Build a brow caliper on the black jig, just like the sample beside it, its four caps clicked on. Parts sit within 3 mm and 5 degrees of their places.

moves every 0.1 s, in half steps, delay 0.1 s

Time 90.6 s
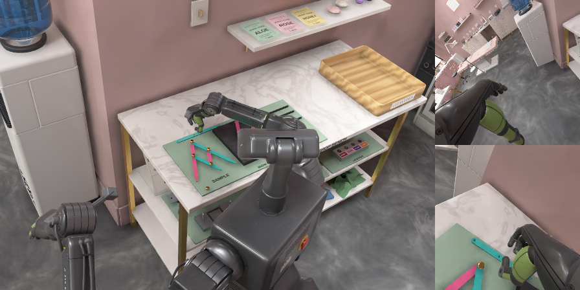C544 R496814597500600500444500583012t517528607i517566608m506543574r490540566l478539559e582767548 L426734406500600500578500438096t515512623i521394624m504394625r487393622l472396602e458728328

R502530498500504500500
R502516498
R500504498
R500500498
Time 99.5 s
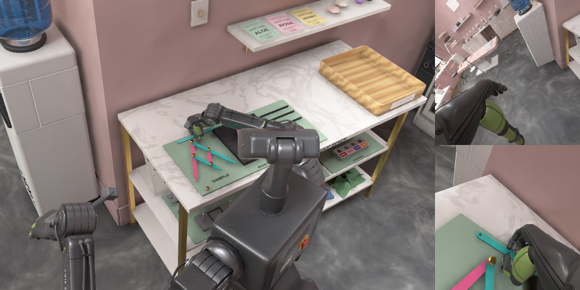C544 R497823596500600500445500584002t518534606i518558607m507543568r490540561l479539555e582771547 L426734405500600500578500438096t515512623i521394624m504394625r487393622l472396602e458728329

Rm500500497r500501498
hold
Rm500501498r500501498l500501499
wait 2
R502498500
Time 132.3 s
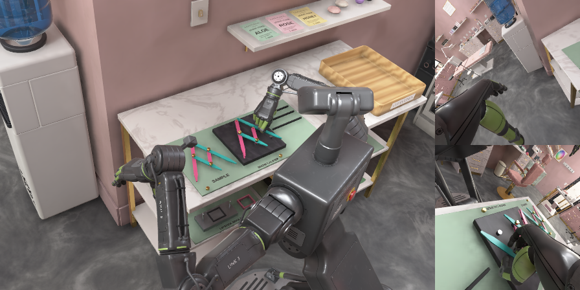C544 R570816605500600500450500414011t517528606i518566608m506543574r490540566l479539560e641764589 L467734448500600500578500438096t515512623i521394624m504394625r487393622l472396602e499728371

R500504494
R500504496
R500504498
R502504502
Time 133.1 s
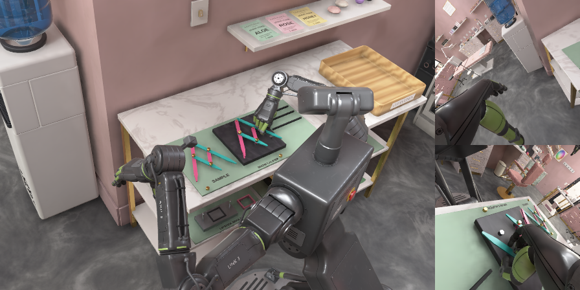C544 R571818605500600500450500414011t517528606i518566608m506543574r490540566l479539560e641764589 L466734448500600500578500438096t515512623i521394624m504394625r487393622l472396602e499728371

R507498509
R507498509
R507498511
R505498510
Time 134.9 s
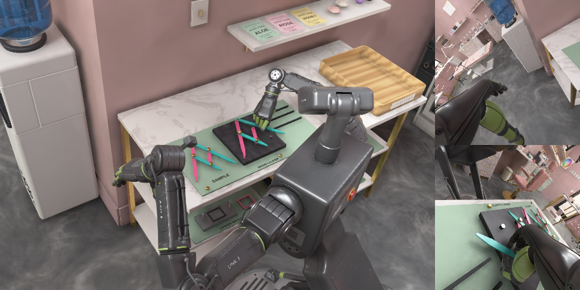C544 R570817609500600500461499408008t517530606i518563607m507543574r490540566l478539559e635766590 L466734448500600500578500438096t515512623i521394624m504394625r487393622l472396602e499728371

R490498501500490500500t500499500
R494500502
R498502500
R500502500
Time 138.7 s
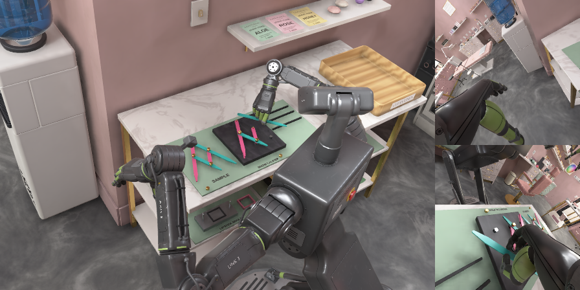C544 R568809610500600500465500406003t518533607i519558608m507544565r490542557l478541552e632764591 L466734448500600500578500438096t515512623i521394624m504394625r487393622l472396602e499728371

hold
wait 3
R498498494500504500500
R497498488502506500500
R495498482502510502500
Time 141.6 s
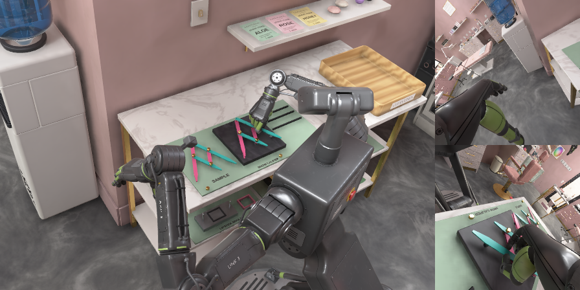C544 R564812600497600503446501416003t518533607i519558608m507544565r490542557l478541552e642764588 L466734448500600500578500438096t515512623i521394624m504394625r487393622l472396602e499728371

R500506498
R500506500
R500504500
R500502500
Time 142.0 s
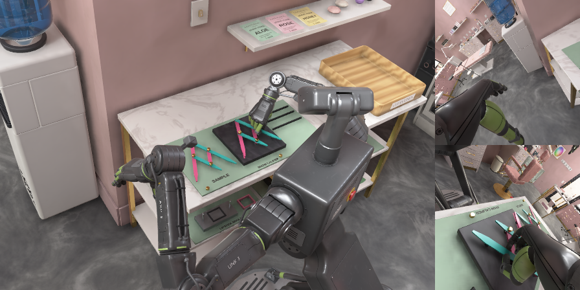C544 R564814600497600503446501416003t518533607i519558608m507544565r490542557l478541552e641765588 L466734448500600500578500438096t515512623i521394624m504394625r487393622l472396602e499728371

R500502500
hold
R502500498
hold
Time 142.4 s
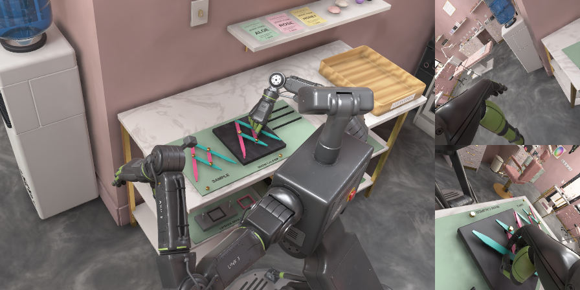C544 R564814600497600503446501416003t518533607i519558608m507544565r490542557l478541552e641765588 L466734448500600500578500438096t515512623i521394624m504394625r487393622l472396602e499728371

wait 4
R502500500
hold
hold
Rt500502499i500498499
Rt499500500i500499500
Rt500497500i500502500
Rt500495500i500505500
Rt500494500i499508500m500499502r500500502l500500502
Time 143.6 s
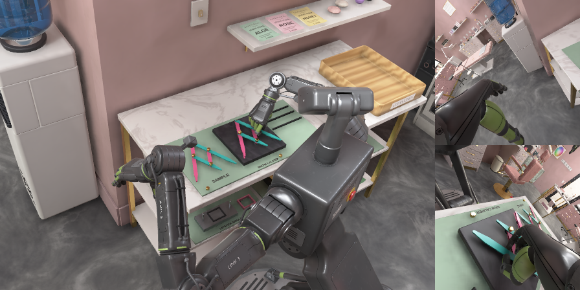C544 R564815599497600503446501416005t517532606i519559608m507544565r490542557l478541552e642765588 L466734448500600500578500438096t515512623i521394624m504394625r487393622l472396602e499728371

Rt500497500m500499505r500500503
Rm500500506r500499504l500498505
Rm500500506r500500504
R502488498m500500505l500500503
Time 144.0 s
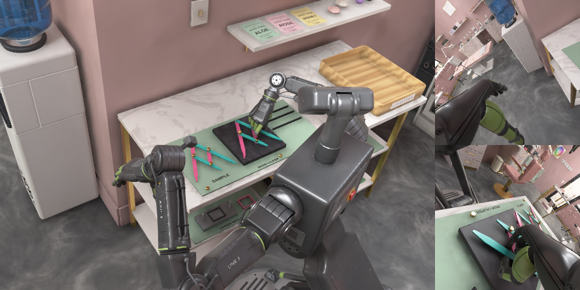C544 R564815600497600503446501416012t517528606i518566608m507544570r490541561l478540556e642765588 L466734448500600500578500438096t515512623i521394624m504394625r487393622l472396602e499728371

R504472494r500500502l501500502
R518464477502502504500r500500502l501500502
R537470452505504510500
R555484430509506515500r500499501
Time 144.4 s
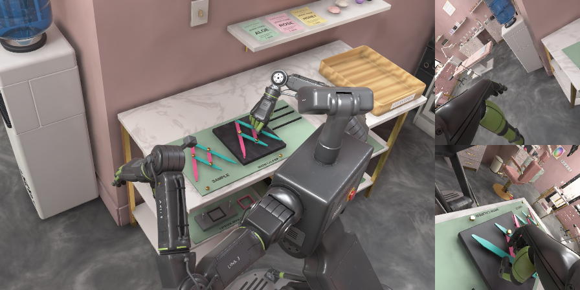C544 R566809596495600504446501416012t517528606i518566608m507543574r490542564l479539559e650759587 L466734449500600500578500438096t515512623i521394624m504394625r487393622l472396602e499728371

R560492420509506517500r500499501l500500501
R558502418509504517500
R553514423509504517500r500499501e538354468
R542526445507504515500e518408475
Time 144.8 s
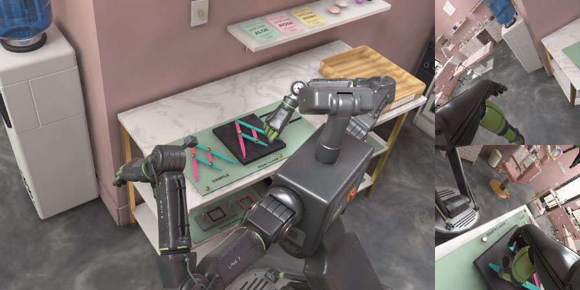C544 R579809580484598512442500418012t517528606i518566608m507544574r490541565l478539560e665729580 L467734448499600500578500438096t515512623i521394624m504394625r487393622l472396602e499728371

R524534472505504510500e507466488
R511534489504502504500e500502500
R504522498
R500508502500500502500
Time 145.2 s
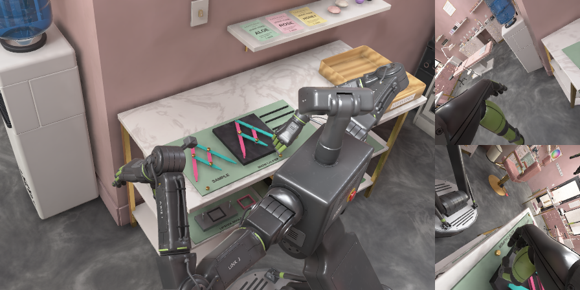C544 R583815574478596516440500420012t517528606i518566608m507544574r490540566l479539560e666726579 L467734448500600500578500438096t515512623i521394624m504394625r487393622l472396602e499728371

hold
R500500500
hold
hold
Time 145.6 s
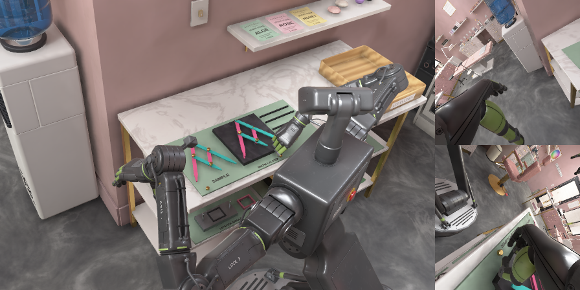C544 R583816574477596516440499420012t517528606i518566608m507544574r490540566l479539560e666726579 L467734448499600500578500438096t515512623i521394624m504394625r487393622l472396602e499728371

R498502500
R496506500
R498508500
R498508500
R500510500
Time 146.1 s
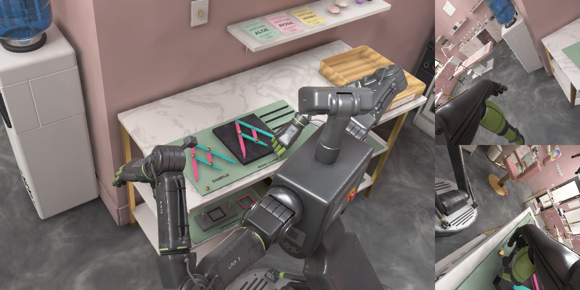C544 R583817574477596516440499420012t517528606i518566608m507544574r490540566l479539560e666727580 L467734448499600500578500438096t515512623i521394624m504394625r487393622l472396602e499728371

R500510502
R500510502
R500508500
R500508500
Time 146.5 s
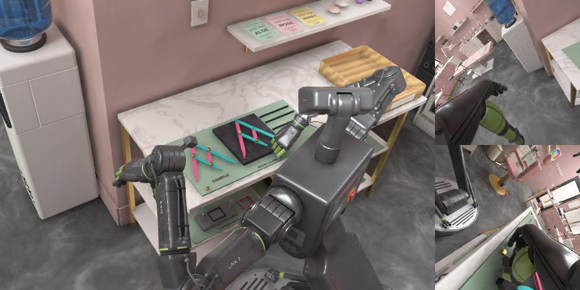C544 R583820574477596516440499420012t517528606i518566608m507544574r490540566l479539560e665729580 L467734448499600500578500438096t515512623i521394624m504394625r487393622l472396602e499728371

R500510500
R500510500
R500506500
R500506500
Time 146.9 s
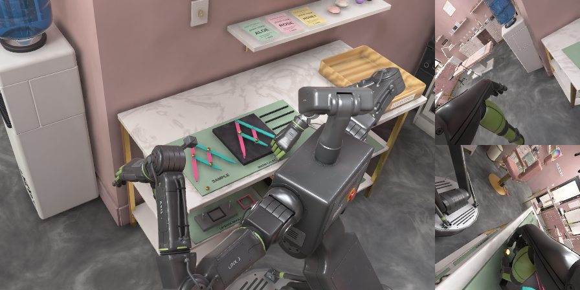C544 R583822574477596516440499420012t517528606i518566608m507544574r490540566l479539560e665731581 L467734448499600500578500438096t515512623i521394624m504394625r487393622l472396602e499728371

R498506500
R500498500
Ri499501501
hold
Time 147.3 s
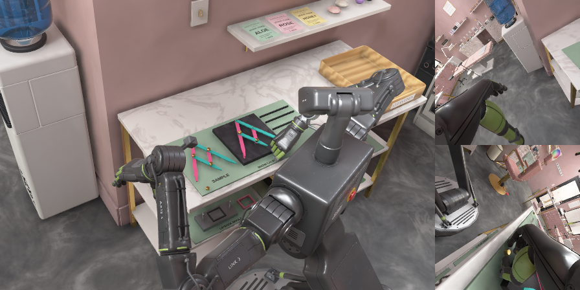C544 R583822574477596516440499420012t517528606i518566608m507544574r490540566l479539560e665731581 L467734448499600500578500438096t515512623i521394624m504394625r487393622l472396602e499728371

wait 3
Rt500505500i501495500
hold
Ri501495500
Rt500502500i500495500
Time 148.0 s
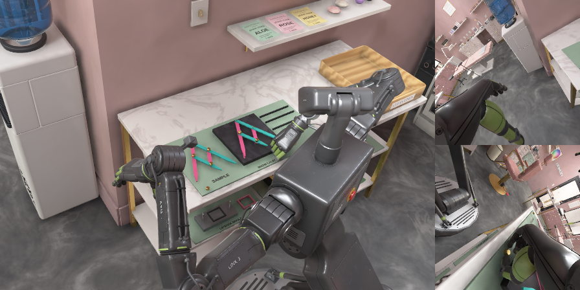C544 R583822574477596516440499420006t517532606i518562608m507544574r490540566l479539560e665731581 L467734448500600500578500438096t515512623i521394624m504394625r487393622l472396602e499728371

Ri500495500
Rt500502500i500495500
R500500502t500499499i500499499
R500502502t501502498i501498498m500500498r500501498l500500498
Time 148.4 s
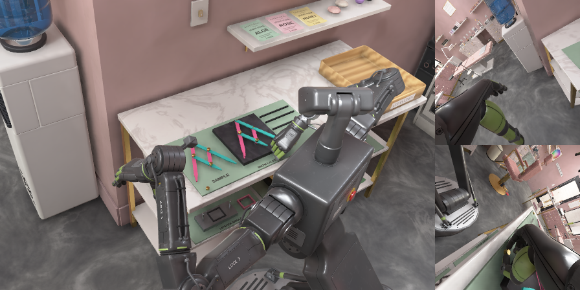C544 R583822574477596516440499420003t517533607i518558608m507544574r490540566l479539560e665731581 L467734448499600500578500438096t515512623i521394624m504394625r487393622l472396602e499728371

Ri501497498m500500497r500500497l501500497
Rm500500497r500500497
Rt500501500i500498500m500500497r500500497l501500497
R500502500m500500497
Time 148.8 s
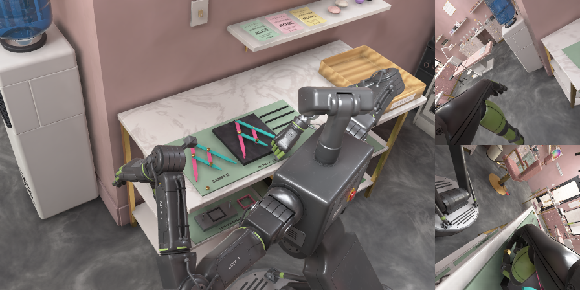C544 R583822574477596516440499420002t518533606i519558607m507544571r490540563l479539557e665731581 L467734448499600500578500438096t515512623i521394624m504394625r487393622l472396602e499728371

Rr500501498l500501498
Rm500500498
Rt499502499i500497499r500501498l500501499
Rt500502499m500500498
Ri501496499m500501498r500501498l500500498
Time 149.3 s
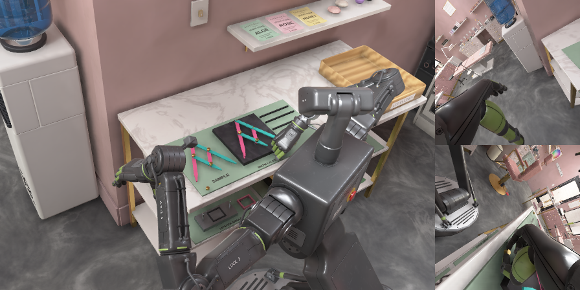C544 R583822574477596516440499420002t518534606i518558607m507544567r490541560l479541554e665731581 L467734448499600500578500438096t515512623i521394624m504394625r487393622l472396602e499728371

Rm500501498l500500498
Rr499501498
R500500500m500500499l500501499
R500498500
R500492500
R500480500
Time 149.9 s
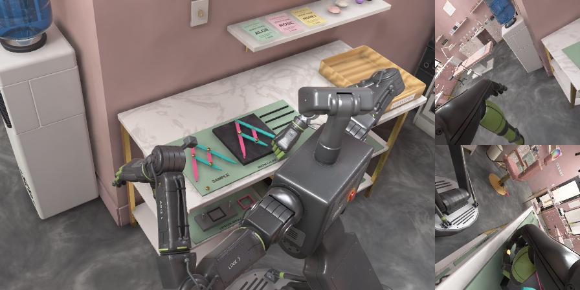C544 R583822574477596516440499420003t518533606i519558608m507544565r489542558l478541552e665731581 L467734448500600500578500438096t515512623i521394624m504394625r487393622l472396602e499728371

R498466502t500501499i500498499m500500501r500500501l501499501
R491446509l501499502
R480436523m500500502r500499502
R461450545
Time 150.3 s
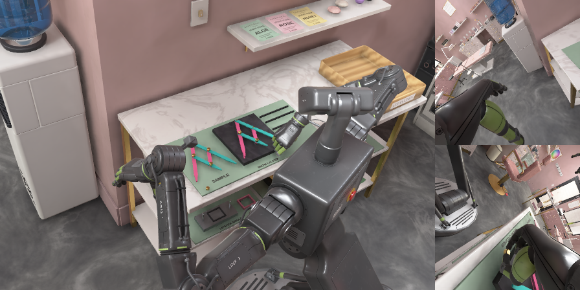C544 R581813575477596516441500420003t518533606i518558608m507544566r490542559l479540553e666726579 L467734448499600500578500438096t515512623i521394624m504394625r487393622l472396602e499728371

R441472566500500498500
R433488578
R433498580
R435500576
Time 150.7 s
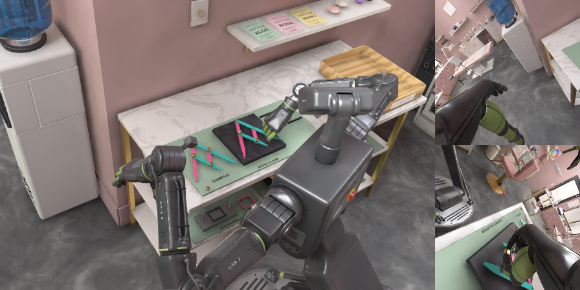C544 R569808589478596516441500419003t518533606i518558608m507544567r490541560l479540554e659748584 L467734448499600500578500438096t515512623i521394624m504394625r487393622l472396602e499728371

R439502568
R450506553i500497498
R466510536t500503499i501496498
R485510519
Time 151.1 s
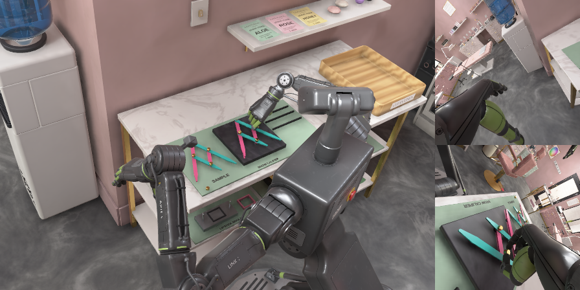C544 R557809603478596516441500419003t518533606i518558608m507544567r490541560l479540554e646763587 L466734448500600500578500438096t515512623i521394624m504394625r487393622l472396602e499728371

R496508506t500502499
R502504500
Rm500499501
Rl500500501
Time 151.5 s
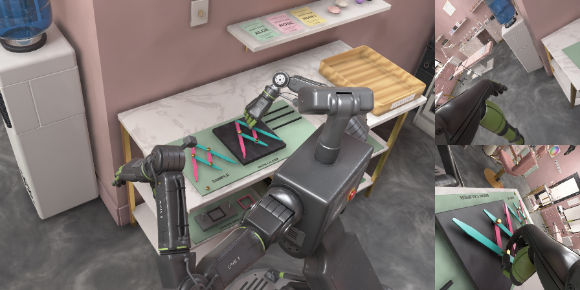C544 R556811605478596516441500419003t518533606i519558608m507544567r490541560l479540554e645764587 L467734448500600500578500438096t515512623i521394624m504394625r487393622l472396602e499728371

hold
R500500500
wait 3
R500500500
R500502500
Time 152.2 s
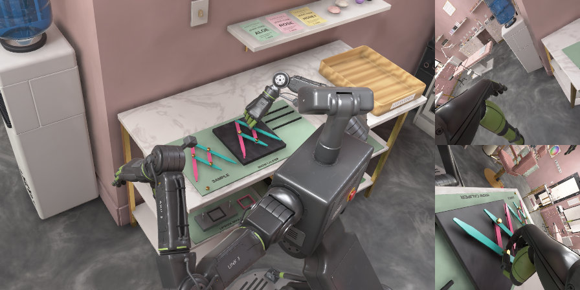C544 R556811605478596517441500419002t518533606i519558608m507543568r490541560l478540555e645764587 L467734448500600500578500438096t515512623i521394624m504394625r487393622l472396602e499728371

R500506500
R500508500
R500506500
R500506500
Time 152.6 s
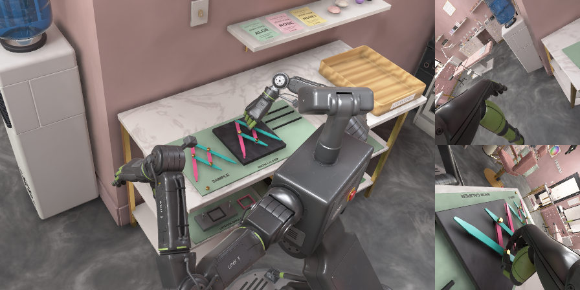C544 R556812605478596516441500419002t518534606i519558608m507543568r490541560l478540555e645765587 L466734448500600500578500438096t515512623i521394624m504394625r487393622l472396602e499728371

R500496500
hold
hold
hold
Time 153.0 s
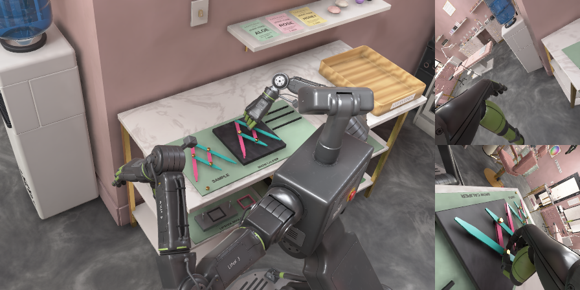C544 R556812605478596517441500419002t518534606i519558608m507543568r490541560l478540555e645765587 L467734448500600500578500438096t515512623i521394624m504394625r487393622l472396602e499728371

hold
hold
R502494500
R502492500
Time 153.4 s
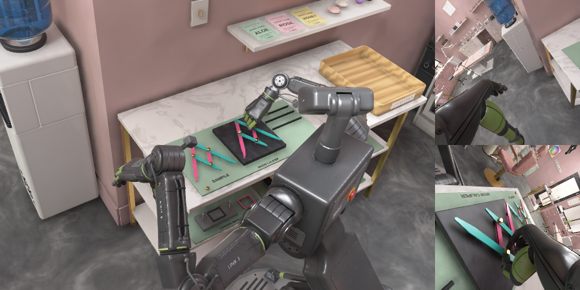C544 R556812605478596517441500420002t518534606i519558608m507543568r490541560l478540555e645765587 L467734448500600500578500438096t515512623i521394624m504394625r487393622l472396602e499728371

R500492500
hold
hold
hold
